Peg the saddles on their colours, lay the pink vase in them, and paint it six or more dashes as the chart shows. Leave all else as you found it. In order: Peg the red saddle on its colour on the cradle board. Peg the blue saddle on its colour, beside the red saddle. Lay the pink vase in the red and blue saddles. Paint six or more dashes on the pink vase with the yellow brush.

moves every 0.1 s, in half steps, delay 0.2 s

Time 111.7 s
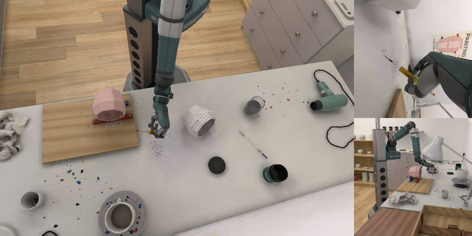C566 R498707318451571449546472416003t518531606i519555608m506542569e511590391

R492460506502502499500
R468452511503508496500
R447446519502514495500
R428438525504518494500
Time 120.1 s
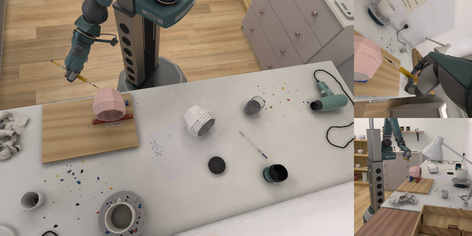C566 R426666357463592490476480405003t518531606i519555608m506542569e487560442

B432498550
B428498553
B427498556
B427498556
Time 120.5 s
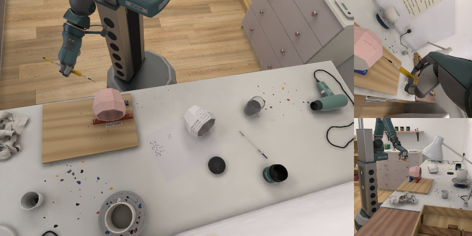C566 R421666362465592485490480402003t518531606i519555608m506542569e469560454

B429498557
R504500498 B432498556
B437498553
B442498548
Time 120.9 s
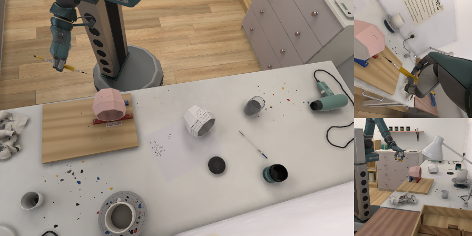C566 R414666365467592480503480402003t518531606i519555608m506542569e446560464

B448498542
B456499535
R500500500 B465499528
B475500521
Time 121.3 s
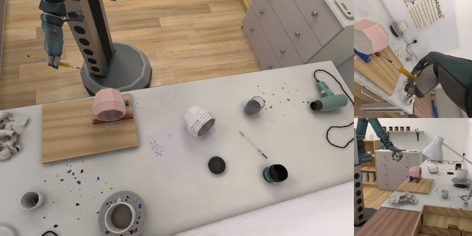C566 R409666368471592476518480404003t518531606i519555608m506542569e428560470

R502500499 B484500514
R499500498
hold
hold
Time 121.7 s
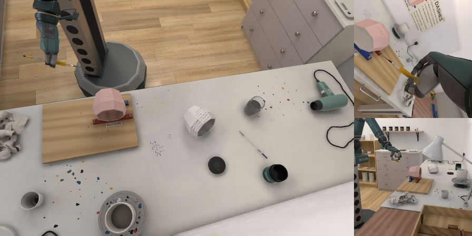C566 R406666368472592474523480405003t518531606i519555608m506542569e419560472

hold
hold
R497514495502504495500
R497530488504508489500
